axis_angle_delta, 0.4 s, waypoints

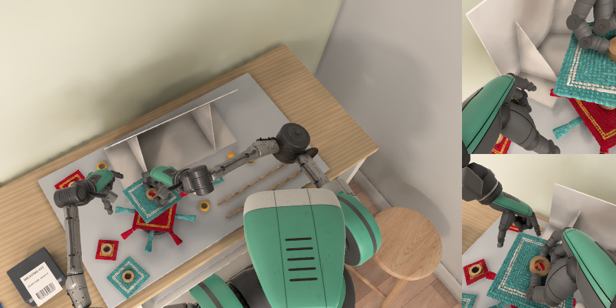R 471 172 997, -1 43 -90, 100 3 0, 18, tips 17 24 107, 17 68 108, 6 45 63, -10 43 56, -22 42 51. L 566 245 922, -18 -18 -97, -72 70 0, 72, tips 15 12 123, 15 -106 124, 6 -44 75, -10 -40 66, -21 -39 59. Base. Camera -45 374 2261, 35 -33 -88, -57 -82 8

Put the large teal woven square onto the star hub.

right position: -0.1 -0.1 -6.6; rotation: -0.08 -0.39 -0.92 1.1; gripper: 0.2; thumb: 0.0 0.4 -0.1; index: 0.1 -0.7 -0.3; middle: 0.0 0.0 0.0; ring: 0.0 -0.1 0.1; little: 0.1 -0.1 0.0
left position: 0.0 0.0 0.0; gripper: 7.2; thumb: 0.1 -0.1 0.0; index: 0.0 0.0 0.0; middle: 0.0 0.0 0.0; ring: 0.0 0.0 0.0; little: 0.1 0.0 0.0
base: 0.0 0.0 0.0
